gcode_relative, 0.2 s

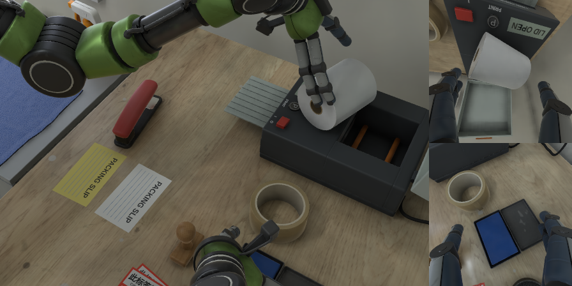R 580 -232 66, 56 26 -79, 40 -92 -2, 126, tips 0 -75 146, 12 74 147, -12 74 147. L 776 34 185, 47 -30 -83, 59 80 5, 126, tips 0 75 145, 12 -74 147, -12 -74 146. Camera 432 -534 748, 15 62 -77, 97 -24 0

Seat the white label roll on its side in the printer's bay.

T2 G91 G1 X0.7 Y2.8 Z-1.5 A0.3 B1.4 C-7.7 S126.1
